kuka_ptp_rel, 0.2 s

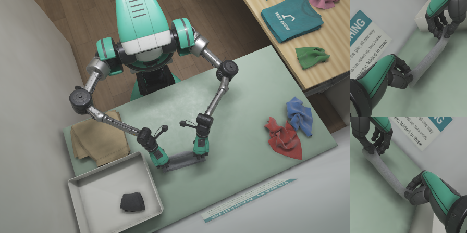R joints 124 35 -110 89 77 -47 45, 674 -77 85, 9 4 -100, 94 32 10, 4, tips 16 41 122, 16 60 126, 4 59 125, -12 53 122, -28 54 109. L joints 94 37 -69 87 62 -64 27, 681 93 86, 9 -5 -99, -92 38 -10, 3, tips 17 -42 122, 18 -61 125, 3 -59 124, -13 -56 122, -28 -56 109. Torso joints 136. Base. Camera 791 -33 1206, -28 6 -96, 29 96 -2

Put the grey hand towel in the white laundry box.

R: PTP_REL {A1 0.65, A2 -0.40, A3 0.93, A4 -1.60, A5 1.96, A6 -0.84, A7 -2.26}
R: GRIP(0.0)
R: SET_thumb({thumb_x -0.3, thumb_y 1.1, thumb_z -0.2})
L: PTP_REL {A1 1.36, A2 -1.03, A3 0.64, A4 -1.90, A5 1.08, A6 -1.08, A7 -1.29}
L: GRIP(0.0)
